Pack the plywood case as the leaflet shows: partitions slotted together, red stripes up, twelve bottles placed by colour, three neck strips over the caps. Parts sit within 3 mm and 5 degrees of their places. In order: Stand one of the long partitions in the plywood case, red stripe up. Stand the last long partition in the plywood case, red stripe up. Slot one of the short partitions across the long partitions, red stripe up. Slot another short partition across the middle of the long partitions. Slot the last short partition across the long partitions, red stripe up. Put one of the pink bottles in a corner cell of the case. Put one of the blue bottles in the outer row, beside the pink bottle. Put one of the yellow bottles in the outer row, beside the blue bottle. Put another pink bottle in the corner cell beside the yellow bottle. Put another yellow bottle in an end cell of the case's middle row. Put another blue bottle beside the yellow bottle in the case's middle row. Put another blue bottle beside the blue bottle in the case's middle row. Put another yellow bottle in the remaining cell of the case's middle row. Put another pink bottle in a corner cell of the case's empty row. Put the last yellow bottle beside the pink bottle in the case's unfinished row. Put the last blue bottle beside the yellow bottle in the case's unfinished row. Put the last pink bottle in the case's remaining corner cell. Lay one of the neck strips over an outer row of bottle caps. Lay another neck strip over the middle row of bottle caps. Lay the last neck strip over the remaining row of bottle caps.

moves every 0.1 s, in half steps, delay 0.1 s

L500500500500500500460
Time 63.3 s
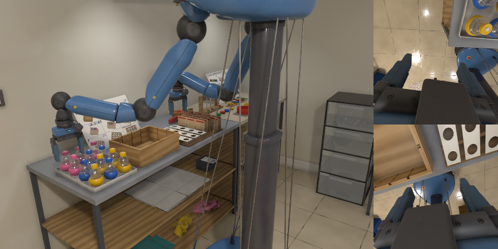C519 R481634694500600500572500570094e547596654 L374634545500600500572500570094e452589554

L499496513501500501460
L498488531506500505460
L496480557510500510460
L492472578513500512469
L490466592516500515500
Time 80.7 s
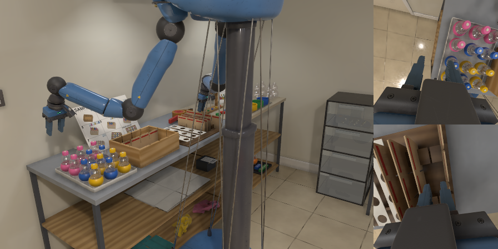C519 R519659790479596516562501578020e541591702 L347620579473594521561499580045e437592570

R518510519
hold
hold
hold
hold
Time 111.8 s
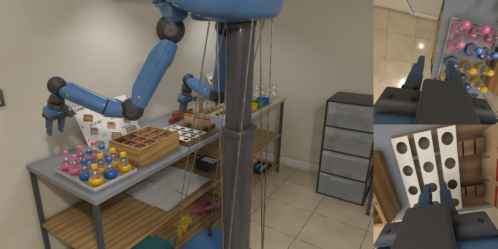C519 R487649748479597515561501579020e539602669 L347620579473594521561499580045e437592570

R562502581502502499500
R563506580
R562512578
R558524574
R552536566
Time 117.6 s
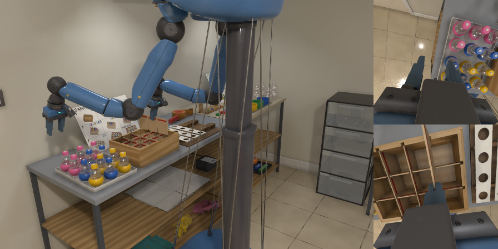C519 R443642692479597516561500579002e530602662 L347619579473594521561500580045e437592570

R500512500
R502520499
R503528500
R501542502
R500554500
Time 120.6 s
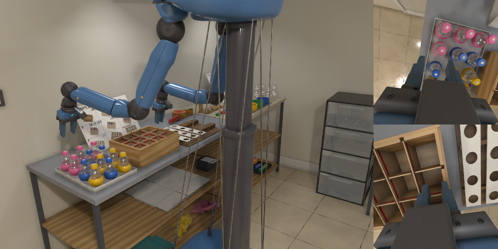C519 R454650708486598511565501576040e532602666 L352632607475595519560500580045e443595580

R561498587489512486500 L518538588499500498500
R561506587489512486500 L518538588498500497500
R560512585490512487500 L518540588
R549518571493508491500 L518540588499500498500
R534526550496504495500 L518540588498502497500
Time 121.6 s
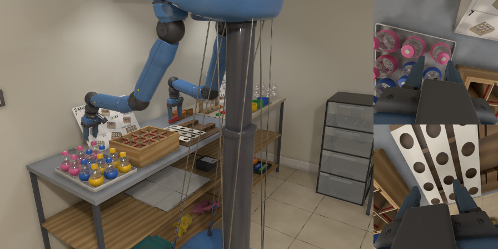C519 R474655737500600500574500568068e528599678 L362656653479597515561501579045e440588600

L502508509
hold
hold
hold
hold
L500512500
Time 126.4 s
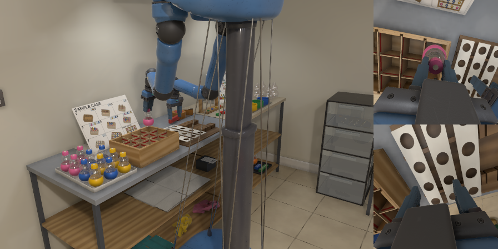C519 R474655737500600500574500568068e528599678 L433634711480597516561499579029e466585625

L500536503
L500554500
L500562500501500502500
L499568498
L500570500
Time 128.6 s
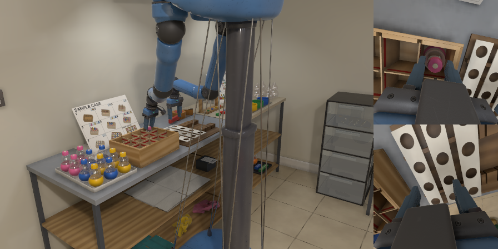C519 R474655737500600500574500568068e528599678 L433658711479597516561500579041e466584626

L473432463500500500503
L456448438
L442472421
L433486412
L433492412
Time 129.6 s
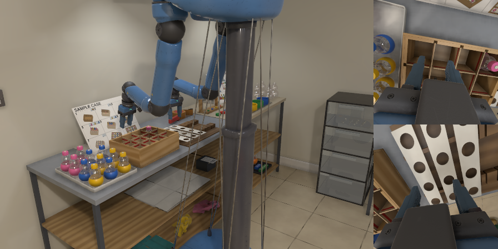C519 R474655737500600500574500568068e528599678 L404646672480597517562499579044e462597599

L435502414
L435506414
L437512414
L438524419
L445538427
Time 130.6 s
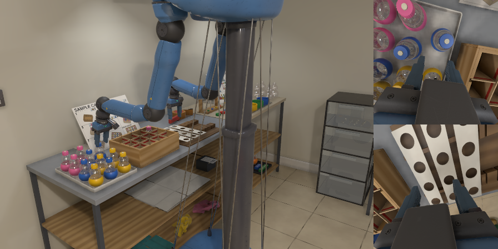C519 R474655737500600500574500568068e528599678 L379657638480597516561500579044e458599586

hold
L493494511
L485492522
L474494535
L468498543
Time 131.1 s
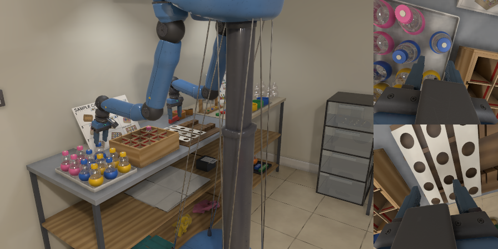C519 R474655737500600500574500568068e528599678 L376656643479597516561500579044e454598590

L473502539
L481504528
L491502512
hold
L502500499
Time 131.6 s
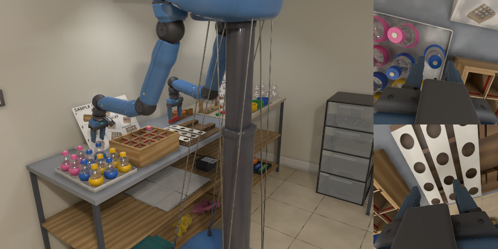C519 R474655737500600500574500568068e528599678 L371657649480597516561500579044e449594594

hold
L500502500
L500512500
L500524500
L501526502
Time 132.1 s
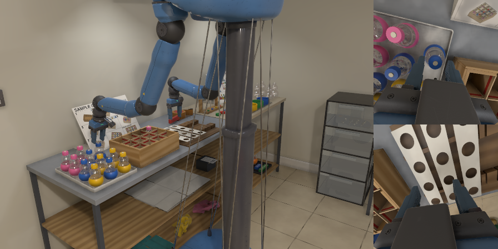C519 R474655737500600500574500568068e528599678 L371660649480597516561500579044e448594595

L503522500
L502516499498498501500
L502510499
L500504500500500500500
hold
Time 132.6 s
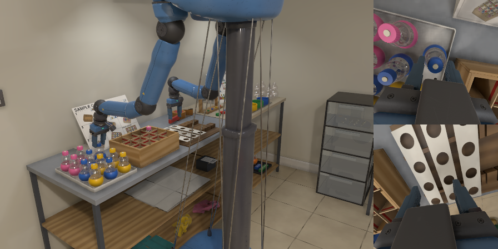C519 R474655737500600500574500568068e528599678 L371664649479597515561501579044e448594595

hold
L500498500500500500483
hold
hold
hold
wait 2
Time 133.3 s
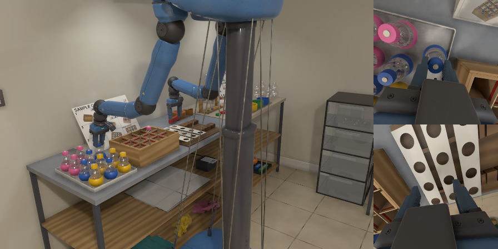C519 R474655737500600500574500568068e528599678 L371664649479597515561500579030e448594595

L500500500
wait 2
L500478500
L500454500
L504428502
L509408505
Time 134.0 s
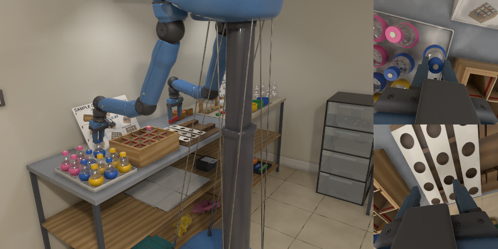C519 R474655737500600500574500568068e528599678 L371655650479597516561500579029e449595594

L519402518
L532410531
L550430547
L566454560
L573476567
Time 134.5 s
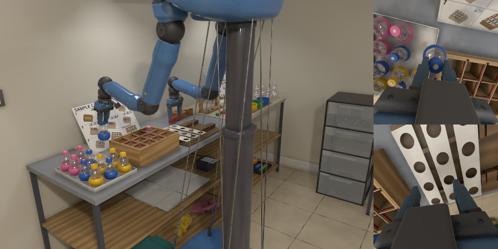C519 R474655737500600500574500568068e528599678 L382633660479596515561501579029e452595598

L576492570
L577498572
L579500570
L577500569
L576500570
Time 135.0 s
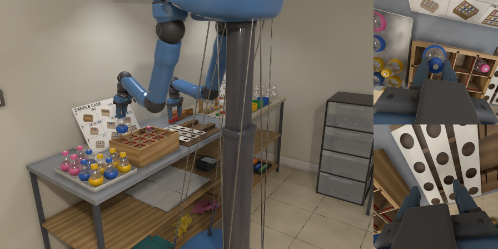C519 R474655737500600500574500568068e528599678 L404632680479597515561501579029e459594606

L576500570
L573502567
L559504553
L538504536
L521504517
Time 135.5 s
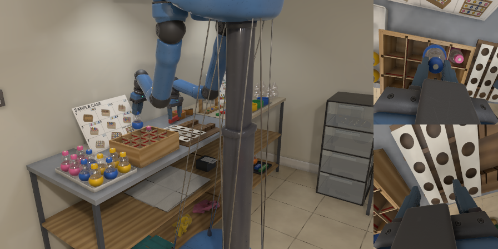C519 R474655737500600500574500568068e528599678 L421633696479597515561501579029e464591614

hold
hold
hold
hold
hold
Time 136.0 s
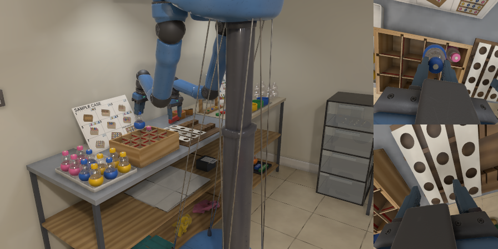C519 R474655737500600500574500568068e528599678 L422634696479597515561500579029e464591614

L498516501
L498536501502500499500
L500554500
L500564500
L502568499
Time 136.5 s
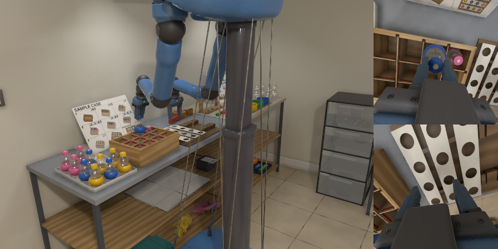C519 R474655737500600500574500568068e528599678 L422645696480597516561500579029e464592613

L502568499
L500568500
L500560500
L500542500
L500522500
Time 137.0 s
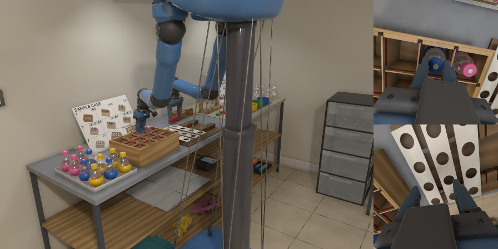C519 R474655737500600500574500568068e528599678 L422662696480597516561500579029e464591614

L500508500
hold
hold
hold
L502500499500500500512
hold
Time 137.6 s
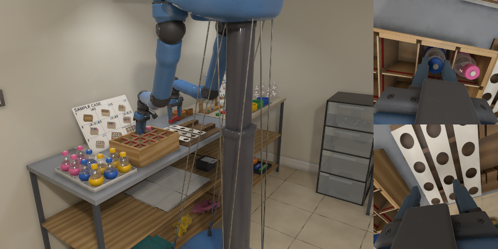C519 R474655737500600500574500568068e528599678 L422663696479597516561500579029e464591614

hold
hold
L500500500
hold
L498488501
L500468500
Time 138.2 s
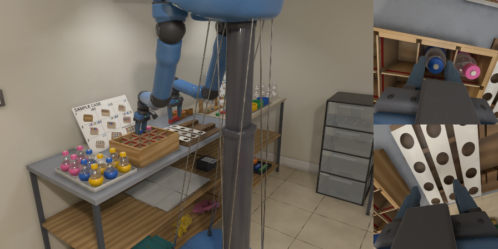C519 R474655737500600500574500568068e528599678 L422663696480597516561500579041e464591614

L497448490
L490432475
L482438451500500500503
L472460425
L465480408
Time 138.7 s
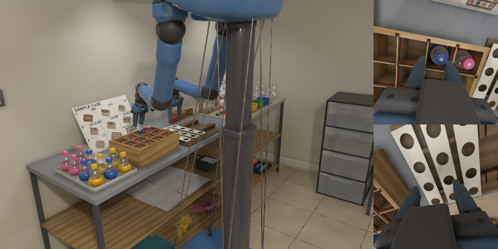C519 R474655737500600500574500568068e528599678 L419648689479596517561499579041e465596605

L463490402
L463494402
L463496404
L462500403
L462502403
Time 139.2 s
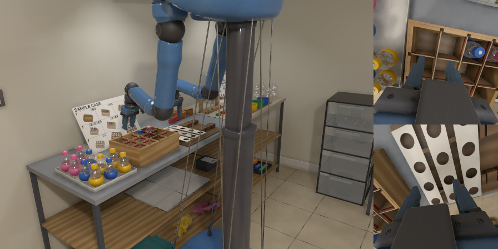C519 R474655737500600500574500568068e528599678 L408646662480596517561499579044e469601587

L463504404
L464510406
L465520408
L466532412
L475542433
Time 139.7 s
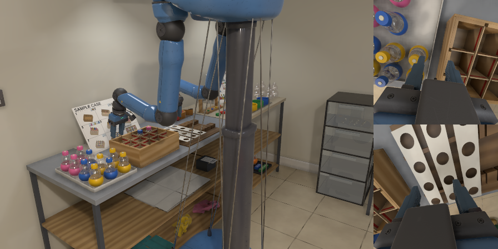C519 R474655737500600500574500568068e528599678 L398649636480596517561499579044e474603577

L486544463
L493532485
L499516496
hold
hold
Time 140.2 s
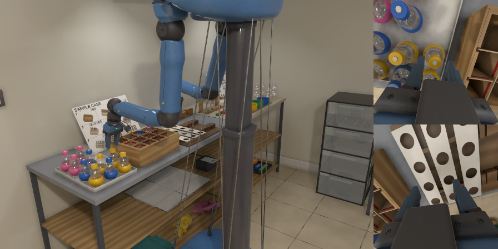C519 R474655737500600500574500568068e528599678 L395657628480597516561499579044e475603576

hold
L502512499
L500524497497500500500
L499526498
L500522500
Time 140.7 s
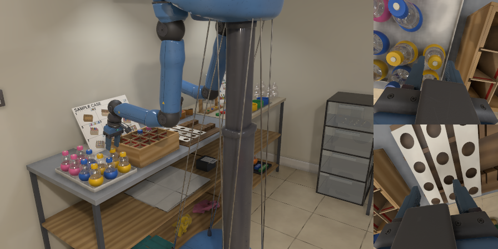C519 R474655737500600500574500568068e528599678 L396661628480597515561500579044e475603576

L500516500
L500508500
L500502500
hold
L500500500500500500483
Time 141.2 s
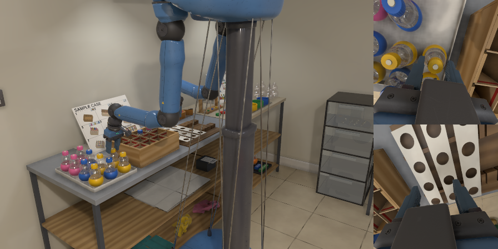C519 R474655737500600500574500568068e528599678 L395664628480597515561500579044e475603576

hold
hold
hold
hold
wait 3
L502480499
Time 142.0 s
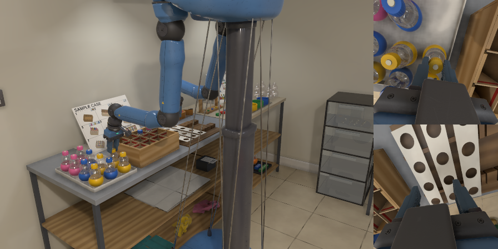C519 R474655737500600500574500568068e528599678 L395664628480597515561500579029e475603576

L502456499
L501430504
L504412512
L508410529
L513418548
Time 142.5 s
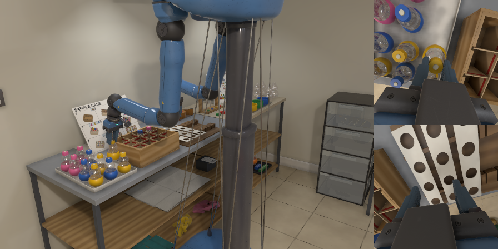C519 R474655737500600500574500568068e528599678 L396647630479597515561501579029e473603577

L518434568
L522450582
L525468590
L529482595
L528490597
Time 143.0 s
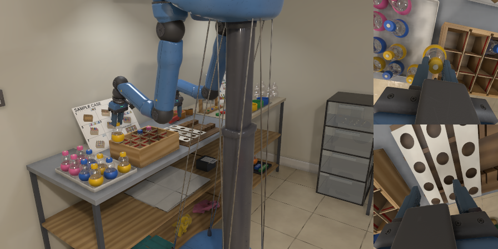C519 R474655737500600500574500568068e528599678 L401633648479597515561501579029e467601586

L527496596
L527500596
L525502590
L520504571
L514506547
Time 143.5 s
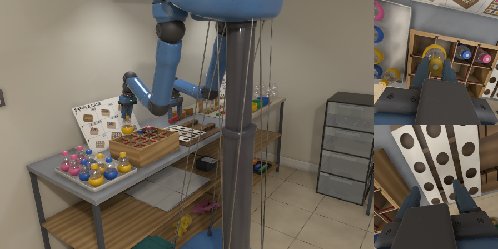C519 R474655737500600500574500568068e528599678 L409633677480597515561501579029e462596603

L509502524
hold
hold
hold
hold
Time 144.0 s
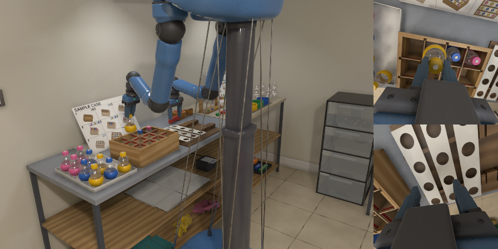C519 R474655737500600500574500568068e528599678 L411633681480597515561501579029e462595605

hold
L498518501
L498538501
L498554501502500499500
L500562500
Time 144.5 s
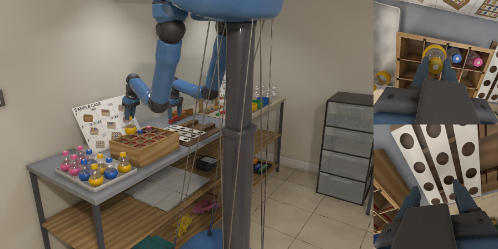C519 R474655737500600500574500568068e528599678 L410639682480597515561500579029e462595604

L499568498
L502570499
L502568499
L502562499
L500544500
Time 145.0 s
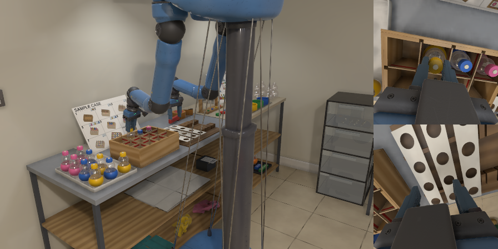C519 R474655737500600500574500568068e528599678 L410658682480597515561500579029e462596604

L500524500
hold
L500502500
hold
hold
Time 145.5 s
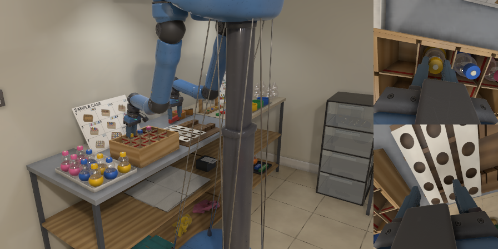C519 R474655737500600500574500568068e528599678 L410663682480597516561500579029e462595604

L500502500500500500512
hold
hold
hold
hold
hold
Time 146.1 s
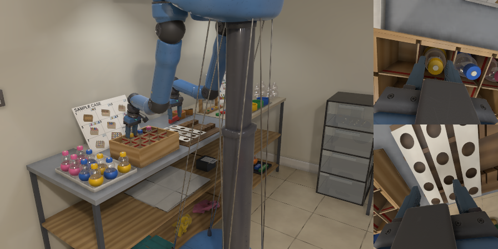C519 R474655737500600500574500568068e528599678 L410664682480597516561500579041e462595604

L502494499
L502478499
L498458497
L483440488
L466432476499500498503
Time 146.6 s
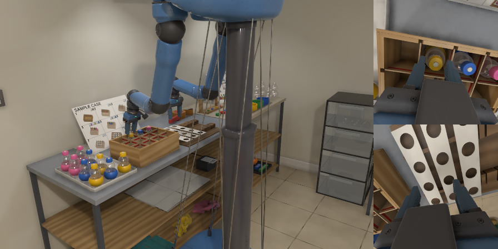C519 R474655737500600500574500568068e528599678 L409655680480597516561500579041e462596603

L443448461
L424470448
L416486442
L414492440
L416494439500500503500
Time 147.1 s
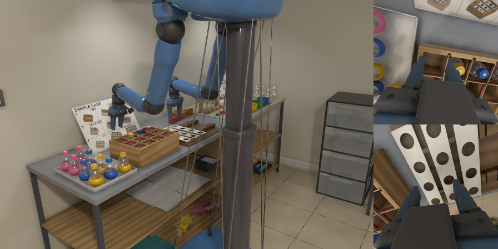C519 R474655737500600500574500568068e528599678 L391647668481597516561499579044e457595600

L416496442
L416498442
L416500439
L414506440500500500500
L416512442
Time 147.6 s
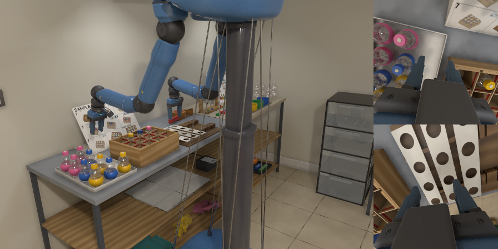C519 R474655737500600500574500568068e528599678 L365647650480597516561499579044e443591597

L421524445
L430536451
L454542465
L479540483
L495524497
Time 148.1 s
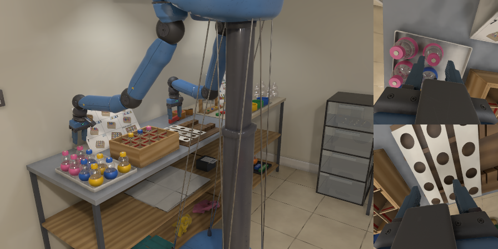C519 R474655737500600500574500568068e528599678 L349657639481597516561499579044e432585595

L500506500
hold
hold
L502512499
L502526499
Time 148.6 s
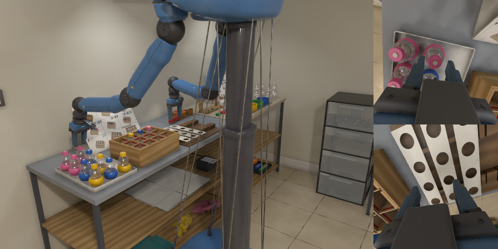C519 R474655737500600500574500568068e528599678 L349658639480597516561500579044e431585596

L500526500
L500522500501500502500
L501516502
L503510500
hold
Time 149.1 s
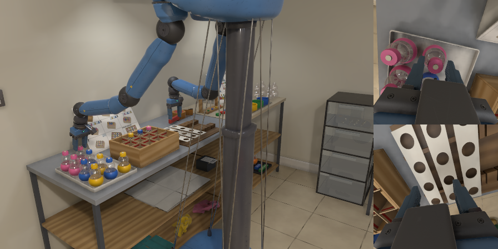C519 R474655737500600500574500568068e528599678 L349664639480597516561500579044e430584596

hold
L499500498500500500483
hold
L500498500
hold
hold
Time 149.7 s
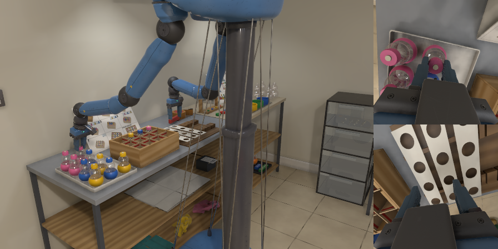C519 R474655737500600500574500568068e528599678 L349664639480597516561500579029e430584596

hold
L500478500
L500454500
L504430502
L512412506
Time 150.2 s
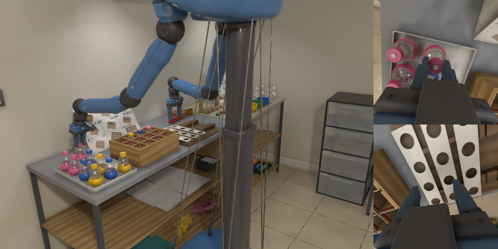C519 R474655737500600500574500568068e528599678 L349655639479597516561500579029e433586595

L531410516
L548418526
L564436536
L577454543
L586470547
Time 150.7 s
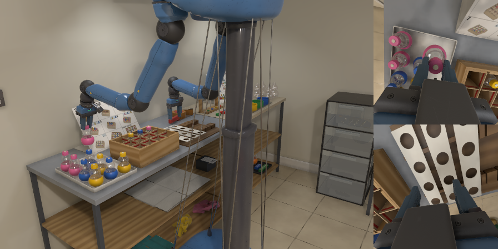C519 R474655737500600500574500568068e528599678 L364635647479596516561500579029e443592595

L588482550
L591494551
L591500551
L590502549
L584502546500500500500
